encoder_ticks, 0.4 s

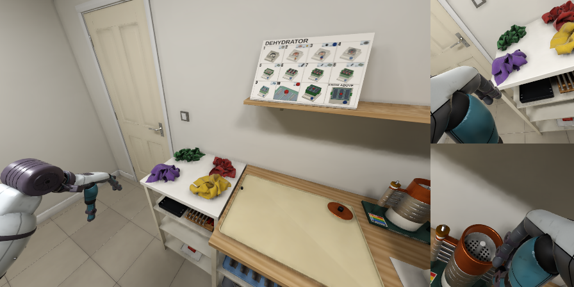R joints 58 70 -28 72 63 -67 12, 714 -771 287, 5 1 -100, 94 -33 5, 6, tips 22 43 153, 33 69 155, 9 70 154. L joints -9 46 43 131 53 -91 15, 418 551 212, 0 0 -100, -98 -18 0, 119, tips 21 14 152, 30 -130 154, 6 -130 154. Torso joints 556. Base. Camera 133 22 685, 86 22 -47, 25 -97 0
2707,2846,1731,2864,2770,1289,2182,6,22,43,153,33,69,155,9,70,154,1941,2570,2535,3541,2649,1012,2215,119,21,14,152,30,-130,154,6,-130,154,556,0,0,2048

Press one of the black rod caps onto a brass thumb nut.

2786,2779,1724,2692,2737,1315,2069,0,22,48,152,33,66,154,9,67,153,1942,2571,2534,3539,2649,1012,2214,119,21,14,152,30,-130,154,6,-130,154,556,0,0,2048
